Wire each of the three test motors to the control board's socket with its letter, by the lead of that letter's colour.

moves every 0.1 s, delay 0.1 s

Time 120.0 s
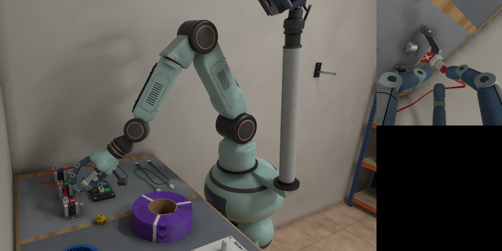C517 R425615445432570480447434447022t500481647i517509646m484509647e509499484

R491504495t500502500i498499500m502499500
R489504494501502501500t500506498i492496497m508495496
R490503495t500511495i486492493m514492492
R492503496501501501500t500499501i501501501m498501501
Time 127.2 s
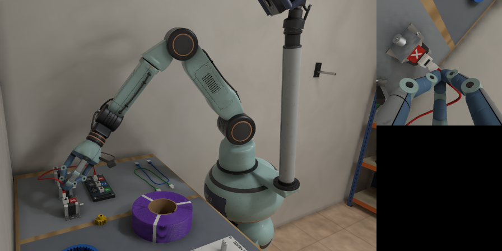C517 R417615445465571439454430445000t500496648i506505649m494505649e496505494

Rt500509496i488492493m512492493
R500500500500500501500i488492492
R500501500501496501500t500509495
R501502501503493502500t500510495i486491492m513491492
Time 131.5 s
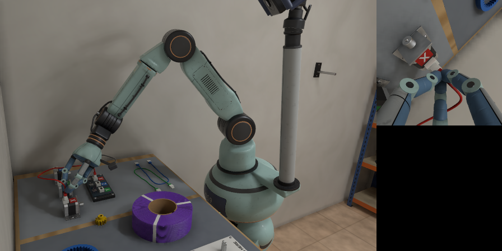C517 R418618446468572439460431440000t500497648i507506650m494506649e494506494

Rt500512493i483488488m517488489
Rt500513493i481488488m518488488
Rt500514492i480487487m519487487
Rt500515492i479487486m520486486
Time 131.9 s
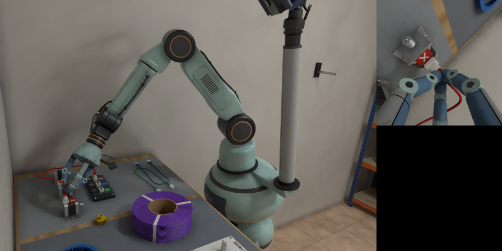C517 R418618446468572439460431440000t500496648i506505649m494506649e494506494

Rt500516491i479486485m521486485
Rt500517490i478485483m522485484
Ri477485482m522485483
Rt500518489i476484481m523484482
Rt500519488i475484480m524484481
Rt500520488i474483480m525483480
Rt500520487i473483478m526483479
Rt500521487i472482478m527482478
Rt500522486i471482476m528482477
Rt500523485i470481475m529481476
Ri469481474m530481475
Rt500524484i469480473m530480473
Rt500525483i468480471m531480472
Ri467479470m532479471
Rt500526482i466479469m533479470
Rt500527481i466478468m534478469
Rt500527480i465478466m534478467
Rt500528479i464478465m535478466
Rt500529479i463477464m536477465
Rt500529479i463477463m536477464
hold
R500500501t500519486i472482474m527482475
R500501501t500499496i493494491m506494491
Rt500485499i509503497m491503497
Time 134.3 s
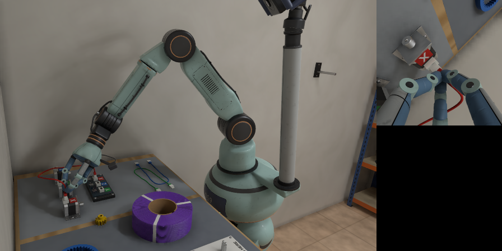C517 R418618446468572439460431440000t500497647i506505649m495505649e494506494

Rt500485500i512505498m488505498
hold
Ri506504501
R501498501m498501501
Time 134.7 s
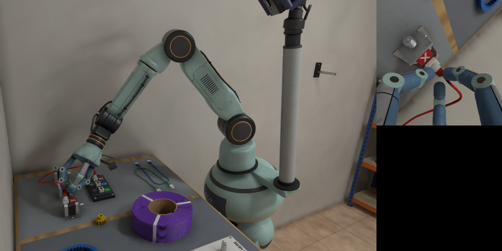C517 R418618446468572439460431440018t500483646i515508646m486509646e494506494

R502496503
R503492506
R505488510
R507482513
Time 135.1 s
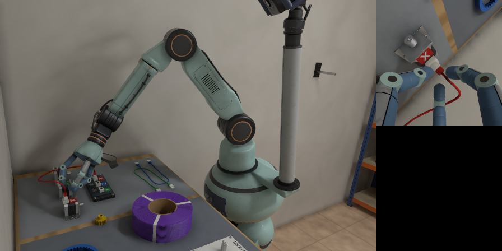C517 R419616447468572439460431440022t500481646i517510646m484510647e495505495

R507479513
R506477511
R504480508
R502489503
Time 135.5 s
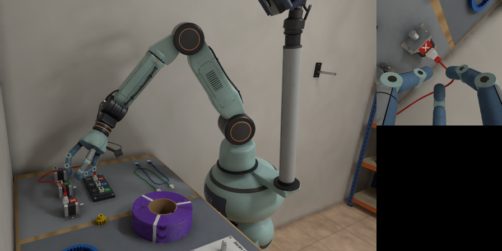C517 R421607453467572439460431440022t500481646i517510646m484510647e502500498

R500496501
R500500500
R500500500
hold
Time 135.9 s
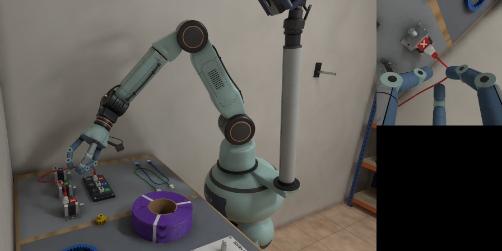C517 R422605454468572439460431440022t500481646i517510646m484510647e504498498

B497505500
B491513500
B486521500
B482526500
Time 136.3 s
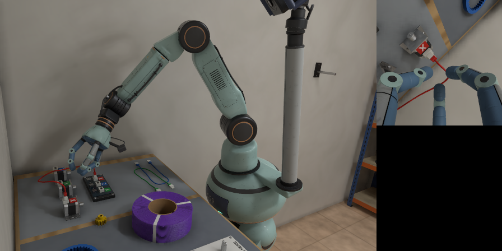C517 R424605453468572439460431440022t500481646i517510646m484510647e507498497

B480529499
B481528499
B484523500
B489516500
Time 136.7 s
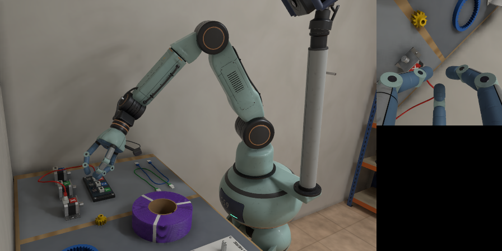C517 R439604446467572439460431440022t500481646i517510646m484510647e520498491

B495507500
hold
hold
hold
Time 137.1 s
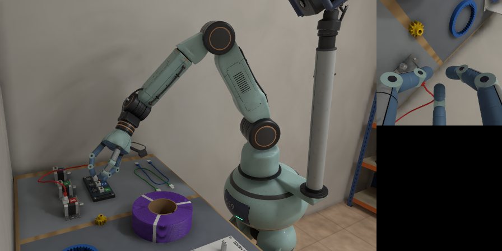C517 R442605444468572439460431440022t500481646i517510647m484510647e525498489

hold
hold
hold
R503499512504501503500
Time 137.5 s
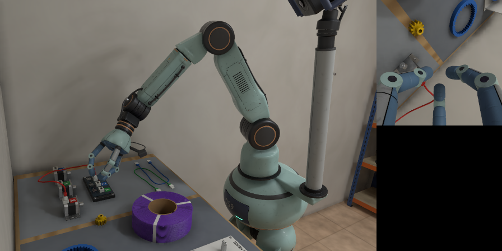C517 R442604445468572439460431440022t500481646i517510646m484510647e524498489

R507498526508501506500
R511500538513500509500
R513505543518499510500
R512507543522497510500
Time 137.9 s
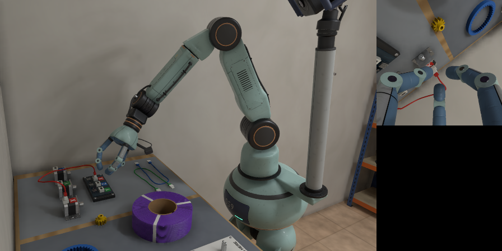C517 R445605457460576449466436431022t500481646i517510647m484510647e530495491

R511508540523495510500
R509507533521494509500
R508506528519495507500
R507506524518495505500
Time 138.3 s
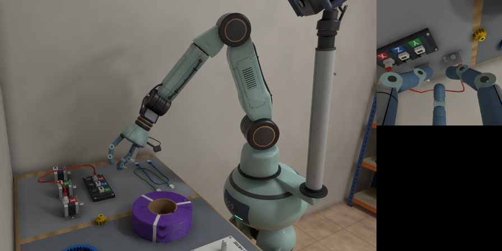C517 R449608473451582471480457412022t500481646i517510647m484510647e537491492

R506506522518495503500
R505506522517494503500
R506506521517494503500
R506506521517494502500
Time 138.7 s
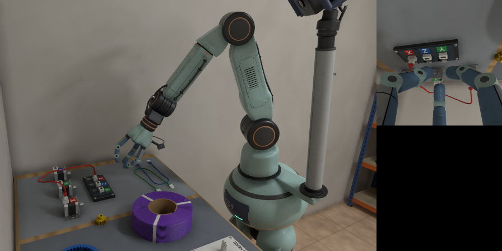C517 R452610484448585487490480403022t500481646i517510647m484510647e540490492

R506506521517494501500
R505507521517494500500
R505507521517493500500
R506507520517494499500
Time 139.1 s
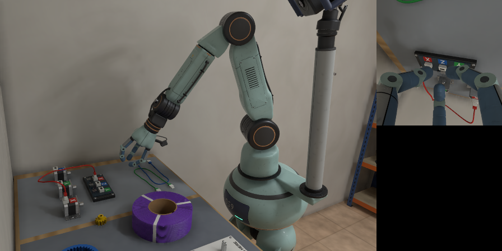C517 R454613494447585504501505400022t500481646i517510647m484510647e540490492

R506507520517494498500
R505508521517494497500
R505508522517494496500
R505507522517494496500
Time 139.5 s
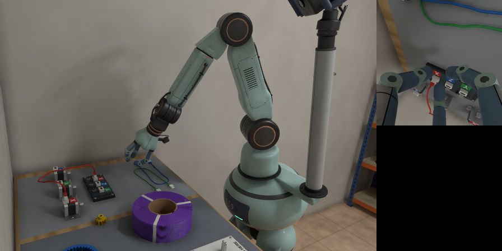C517 R456616503449584520511529405022t500481646i517510647m484510647e538491491

R505508522517494495500
R506510525518494493500
R506512530519494492500
R506516535521495490500
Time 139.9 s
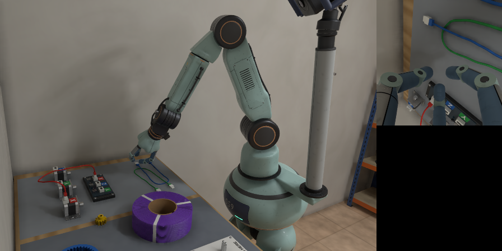C517 R459619514454581537524551418022t500481646i517510647m484510647e533493491

R506518536521496488500
R504518530516497489500
R502516522510498492500
R501510512506500496500
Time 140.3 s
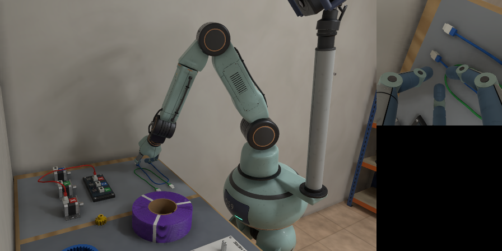C517 R461627529463575554538566435022t500481646i517510647m484510647e522499491

R500503503
hold
hold
R493506505498500499500t500503500i497498500m503498500
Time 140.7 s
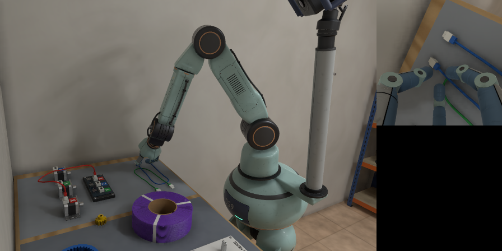C517 R462628531465574557539567437022t500481646i517510647m484510647e518502491

R487513509496500498500t500507497i491495496m509495496
R487516510496500498500t500503500i497498500m503498500
R492514508496500498500t500508496i489494494m511494494
R496510505t500497501i503501501m498501501
